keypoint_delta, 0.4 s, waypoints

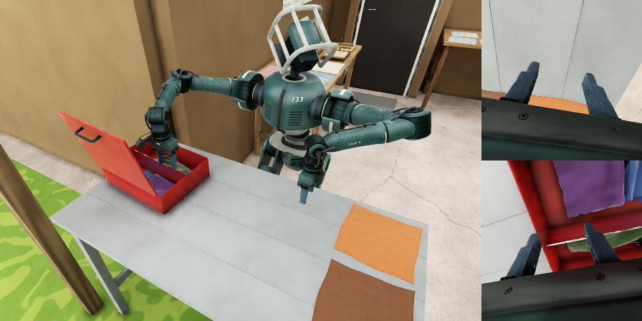R -300 668 872, 0 100 0, -83 0 56, 60. L 221 710 729, -1 100 0, 54 0 84, 60. Base. Camera 833, -1 60 80, 100 2 0

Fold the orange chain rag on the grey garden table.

R500500500 L500500500 B496555500
